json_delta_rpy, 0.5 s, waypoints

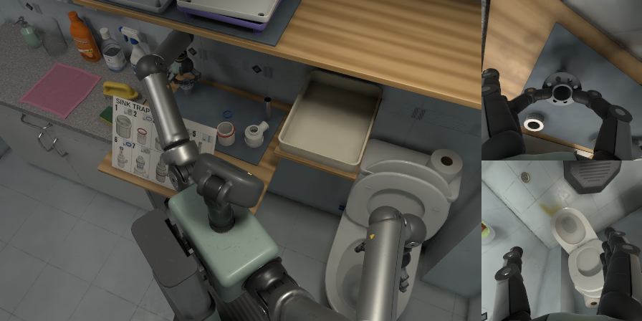R 369 -311 228, 0 0 -100, 0 100 0, 126, tips 0 -75 145, 23 74 147, 0 74 147, -23 74 147. L 332 768 68, 1 0 -100, 84 -54 1, 28, tips 0 24 128, 23 -96 135, 0 -21 130, -23 -96 135. Base. Camera -128 -430 1339, 28 48 -83, 83 -56 -4

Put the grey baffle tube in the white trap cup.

{"right": {"rotation": {"roll": 0.0, "pitch": -0.1, "yaw": 0.0}}, "left": {"position": {"x": 0.0, "y": -0.1, "z": 12.9}, "grip": 0.09, "thumb": {"thumb_x": 0.0, "thumb_y": -3.6, "thumb_z": -1.0}, "index": {"index_x": 0.0, "index_y": 10.2, "index_z": 6.5}, "middle": {"middle_x": 0.0, "middle_y": 5.1, "middle_z": -1.5}, "ring": {"ring_x": 0.0, "ring_y": 5.0, "ring_z": 3.6}}, "base": {"forward": 0.0, "left": 0.1, "turn_left": 0.0}}
